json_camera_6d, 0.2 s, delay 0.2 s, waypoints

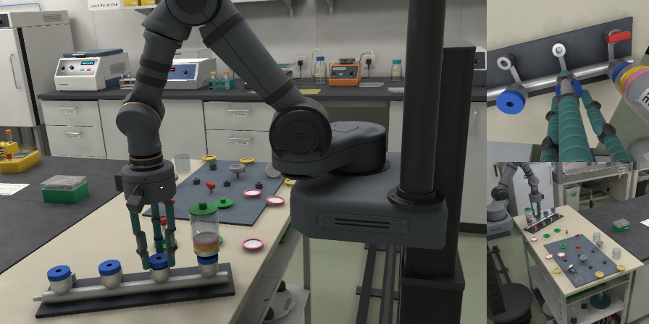R -173 195 967, 6 95 32, 80 -23 55, 41. Base. Camera 564, -6 -95 -31
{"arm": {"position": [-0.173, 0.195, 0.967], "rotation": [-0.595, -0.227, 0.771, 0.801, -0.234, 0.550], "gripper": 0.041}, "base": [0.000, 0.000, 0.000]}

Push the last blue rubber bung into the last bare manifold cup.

{"arm": {"position": [-0.173, 0.199, 0.969], "rotation": [-0.596, -0.224, 0.771, 0.801, -0.232, 0.551], "gripper": 0.055}, "base": [0.000, -0.001, 0.000]}
